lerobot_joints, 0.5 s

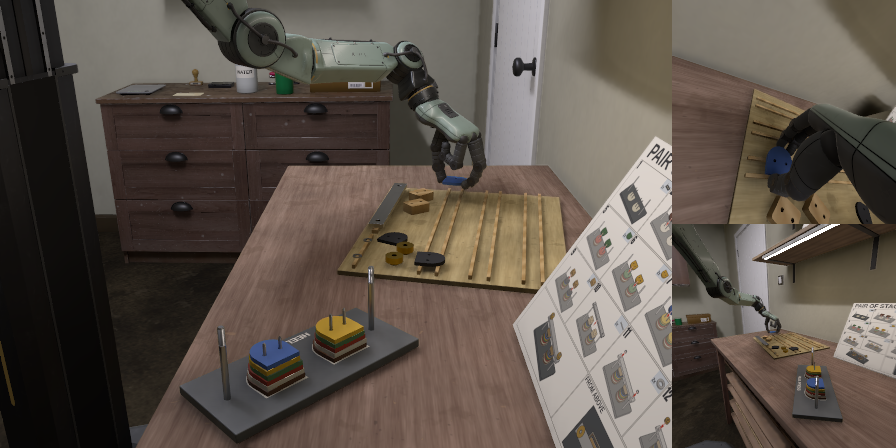R joints -47 34 50 -37 -74 78, 605 407 56, 1 0 -100, 92 -40 1, 43, tips 20 24 149, 31 86 150, 8 85 150, -13 50 69. Torso joints 775. Base. Camera 737 -925 452, -27 90 -35, 96 28 -2
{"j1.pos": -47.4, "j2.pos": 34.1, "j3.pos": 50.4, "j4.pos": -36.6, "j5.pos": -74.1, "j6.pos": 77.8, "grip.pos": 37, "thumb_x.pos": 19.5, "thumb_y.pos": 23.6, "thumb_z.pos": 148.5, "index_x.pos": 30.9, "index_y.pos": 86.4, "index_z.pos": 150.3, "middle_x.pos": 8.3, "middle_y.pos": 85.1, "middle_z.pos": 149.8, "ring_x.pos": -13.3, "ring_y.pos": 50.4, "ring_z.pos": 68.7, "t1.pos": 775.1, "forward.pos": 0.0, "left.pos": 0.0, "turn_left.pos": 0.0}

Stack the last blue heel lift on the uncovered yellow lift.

{"j1.pos": -47.4, "j2.pos": 34.3, "j3.pos": 49.2, "j4.pos": -36.8, "j5.pos": -73.3, "j6.pos": 78.4, "grip.pos": 25, "thumb_x.pos": 20.5, "thumb_y.pos": 34.6, "thumb_z.pos": 146.7, "index_x.pos": 30.2, "index_y.pos": 79.6, "index_z.pos": 149.1, "middle_x.pos": 8.2, "middle_y.pos": 81.0, "middle_z.pos": 148.8, "ring_x.pos": -13.3, "ring_y.pos": 51.3, "ring_z.pos": 66.9, "t1.pos": 823.7, "forward.pos": 0.0, "left.pos": 0.0, "turn_left.pos": 0.0}
